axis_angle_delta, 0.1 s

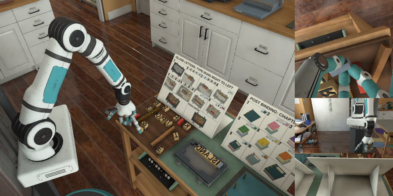R 430 216 52, 0 0 -100, 76 65 0, 10, tips 0 -12 147, 102 -33 138, 8 12 147, -7 11 146, -101 -33 138. Base. Camera 288 -684 1057, 21 70 -68, 94 -33 -5

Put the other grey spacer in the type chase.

position: 1.0 -1.2 1.1; rotation: -0.03 0.02 1.00 2.9; gripper: 0.0; thumb: 0.0 0.5 -0.2; index: 0.0 0.0 0.0; middle: -0.2 -0.3 -0.2; ring: 0.1 -0.4 -0.2; little: 0.0 0.0 0.0
base: 0.0 0.0 0.0
